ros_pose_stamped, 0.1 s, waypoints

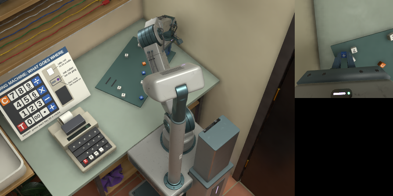R 529 -356 35, 0 0 -100, -18 98 0, 17. Base. Camera -530 623 1674, 45 -35 -82, -65 -76 -3
pose: {position: {x: 0.5293, y: -0.3562, z: 0.0346}, orientation: {x: -0.092, y: 0.996, z: 0.000, w: 0.001}}
gripper: {position: 0.0169}
base: {forward: 0.0000, left: 0.0000, turn_left: 0.000}

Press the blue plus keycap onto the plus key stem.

pose: {position: {x: 0.4676, y: -0.2124, z: 0.0646}, orientation: {x: -0.098, y: 0.995, z: 0.000, w: 0.001}}
gripper: {position: 0.0082}
base: {forward: 0.0006, left: 0.0001, turn_left: 0.000}
